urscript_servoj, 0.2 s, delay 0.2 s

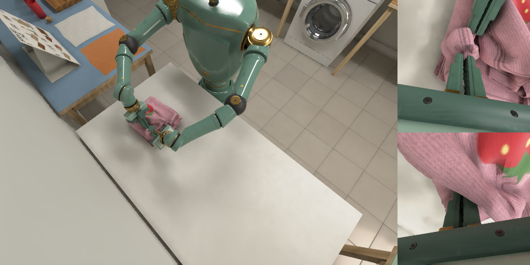R joints 89 17 -79 63 -116 83 110, 638 -37 71, 11 39 -91, -99 2 -10, 2. L joints 90 18 -91 49 -67 70 -96, 649 32 73, 0 -75 -66, -100 0 0, 5. Torso joints 249. Base. Camera 829 454 948, -33 -26 -91, -58 81 -2
servoj([1.5534, 0.2924, -1.3842, 1.1080, -2.0185, 1.4490, 1.9144]) # right
rq_move(249) # right
servoj([1.5737, 0.3142, -1.5839, 0.8545, -1.1732, 1.2220, -1.6697]) # left
rq_move(244) # left
set_torso([0.249])
set_base([0.000, 0.000, 0.0000])

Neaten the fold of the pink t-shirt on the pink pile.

rq_move(251) # right
servoj([1.5776, 0.3582, -1.5845, 0.8834, -1.1738, 1.2450, -1.6828]) # left
rq_move(246) # left
set_base([0.000, 0.000, 0.0003])
